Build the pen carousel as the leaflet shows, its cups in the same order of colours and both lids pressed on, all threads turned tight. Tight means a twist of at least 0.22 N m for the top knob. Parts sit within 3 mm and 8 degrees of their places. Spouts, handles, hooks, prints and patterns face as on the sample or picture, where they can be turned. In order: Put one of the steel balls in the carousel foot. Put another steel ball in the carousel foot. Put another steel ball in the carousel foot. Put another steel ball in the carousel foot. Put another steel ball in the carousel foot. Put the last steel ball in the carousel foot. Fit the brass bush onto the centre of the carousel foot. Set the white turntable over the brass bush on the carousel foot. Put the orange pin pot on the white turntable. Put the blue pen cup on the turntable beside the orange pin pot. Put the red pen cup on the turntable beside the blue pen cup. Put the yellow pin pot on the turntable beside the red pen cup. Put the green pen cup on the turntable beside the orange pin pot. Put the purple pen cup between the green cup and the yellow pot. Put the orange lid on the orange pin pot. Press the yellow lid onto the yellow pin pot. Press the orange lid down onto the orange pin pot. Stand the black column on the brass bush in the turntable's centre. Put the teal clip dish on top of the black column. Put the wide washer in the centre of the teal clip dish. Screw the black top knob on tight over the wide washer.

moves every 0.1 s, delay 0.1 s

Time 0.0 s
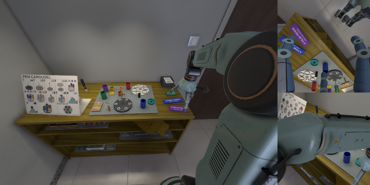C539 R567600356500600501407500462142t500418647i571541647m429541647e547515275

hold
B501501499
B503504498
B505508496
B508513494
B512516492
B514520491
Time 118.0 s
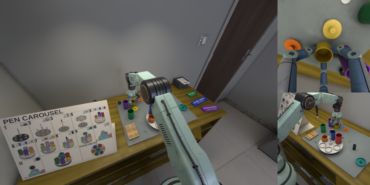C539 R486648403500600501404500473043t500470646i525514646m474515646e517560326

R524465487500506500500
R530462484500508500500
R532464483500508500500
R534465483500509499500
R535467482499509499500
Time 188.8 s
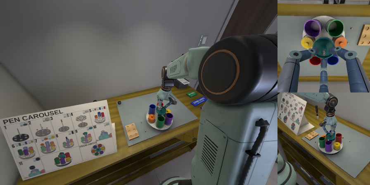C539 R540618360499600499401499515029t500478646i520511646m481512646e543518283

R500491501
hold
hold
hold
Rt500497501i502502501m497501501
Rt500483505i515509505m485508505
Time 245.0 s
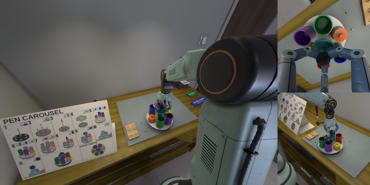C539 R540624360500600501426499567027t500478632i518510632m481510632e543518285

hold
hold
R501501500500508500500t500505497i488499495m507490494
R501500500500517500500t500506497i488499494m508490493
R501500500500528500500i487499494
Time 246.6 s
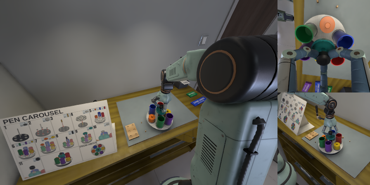C539 R540624360500600501498499600026t500478632i518509632m482511631e542518285

R500500499500537500500i485501493
R500500499500541500500
R501500498500540500500
R500500499500525500500
R500500499500510500500
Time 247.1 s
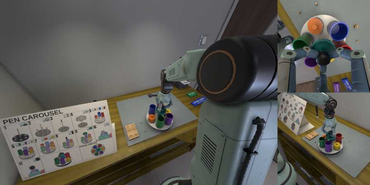C539 R540624360500600501556499583026t500478632i518510632m481509631e542518284

hold
hold
Rt500506497i490497495m506490494
Rt500502499i496500498m502496498
Rt500499500i500501500m499500500
Rt500497500i502502500m497501500
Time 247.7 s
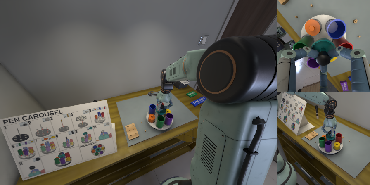C539 R540624360500600501563499578028t500477632i520509632m482511631e542518285

Rt500495500i503503500m495501500
Rt500490502i509508502m490504503
Rt500493502i509508502m491505503
Ri505505501m495503501
Ri501501500m499501500
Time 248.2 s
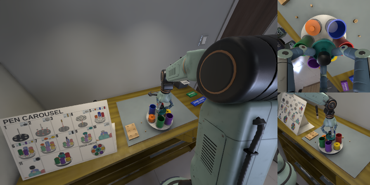C539 R540624360500600501563499578049t500468634i528516634m472516634e542518285

hold
R500499500
R500492500
R500481500
R500467499
R500456495
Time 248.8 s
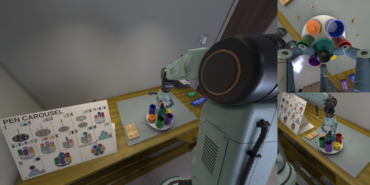C539 R540620360500600501563499578050t500467634i529517634m471516634e542518283

R501454484
R502460473
R502471465
R502481462
R502490470
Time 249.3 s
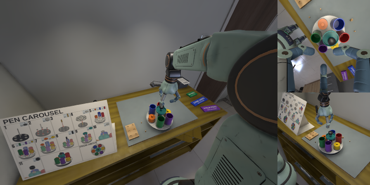C539 R541598347500600502563499578050t500467634i529517634m471516634e543512261

R501497481
R500500492
hold
R500500500
hold
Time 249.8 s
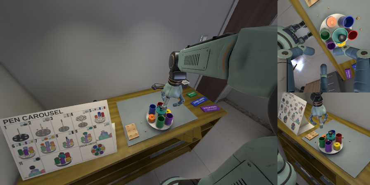C539 R541596340500600501563499578050t500467634i529517634m471516634e543512256

hold
hold
hold
hold
hold
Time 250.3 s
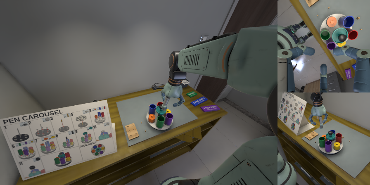C539 R541596340500600501563499578050t500467634i529517634m471516634e543512256

hold
hold
hold
hold
hold
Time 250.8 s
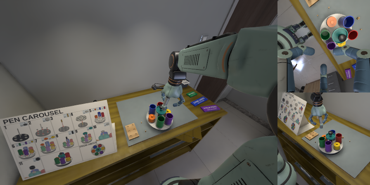C539 R541596340500600501563499578050t500467634i529517634m471516634e543512256

done
